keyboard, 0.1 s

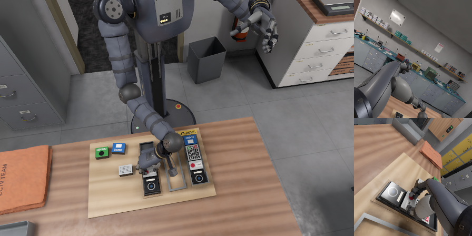R -103 949 351, 1 100 0, -99 1 -17, 23, tips 15 28 123, 24 66 125, 6 67 124, -10 40 65, -22 39 59. L 224 458 589, -68 23 -70, -66 24 72, 96, tips 15 12 123, 21 -106 124, 4 -106 125, -13 -107 122, -28 -104 102. Camera 1011, 1 84 54, 100 -1 0

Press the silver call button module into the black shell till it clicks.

R> f4 z5
